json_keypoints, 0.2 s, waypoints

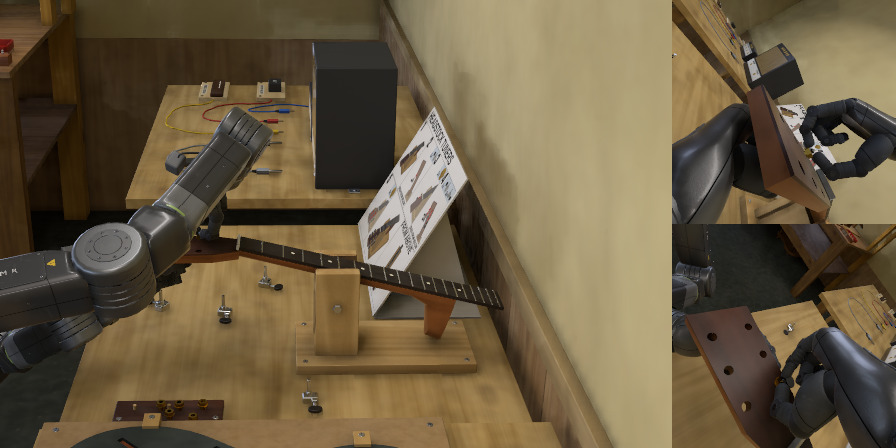R 549 41 195, -1 0 -100, -32 95 0, 1, tips 18 34 106, 19 57 108, 7 44 70, -10 41 62, -21 39 56. L 537 41 171, 95 -19 25, -19 -98 -1, 5, tips 16 -32 124, 16 -59 125, 7 -45 62, -10 -43 56, -22 -42 51. Base. Camera 295 -1468 865, 28 88 -39, 96 -30 2
{"right": {"points": [549.5, 41.3, 315.3, 552.1, 31.0, 195.3, 545.3, 51.2, 195.3], "thumb": [17.8, 33.9, 106.0], "index": [18.5, 56.9, 107.5], "middle": [6.6, 43.7, 69.7], "ring": [-9.7, 41.1, 62.1], "little": [-21.3, 39.5, 56.3]}, "left": {"points": [422.7, 63.8, 140.9, 534.2, 29.1, 171.3, 538.9, 53.5, 171.6], "thumb": [15.9, -32.2, 123.9], "index": [16.4, -59.5, 125.0], "middle": [6.7, -44.6, 62.4], "ring": [-10.0, -43.2, 56.2], "little": [-22.0, -42.2, 51.1]}, "base": [0.0, 0.0, 0.000]}

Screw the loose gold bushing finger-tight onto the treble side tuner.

{"right": {"points": [549.4, 39.0, 314.2, 547.8, 28.9, 194.2, 551.0, 48.6, 194.2], "thumb": [17.8, 41.0, 103.0], "index": [19.5, 48.9, 103.5], "middle": [6.5, 43.6, 69.3], "ring": [-9.7, 41.1, 61.1], "little": [-21.3, 40.5, 55.3]}, "left": {"points": [422.9, 63.9, 142.2, 534.9, 31.6, 172.8, 538.6, 51.3, 173.1], "thumb": [21.5, -49.1, 118.2], "index": [18.8, -43.3, 118.8], "ring": [-10.2, -42.6, 55.7], "little": [-21.7, -42.2, 51.2]}, "base": [0.0, -0.1, 0.000]}
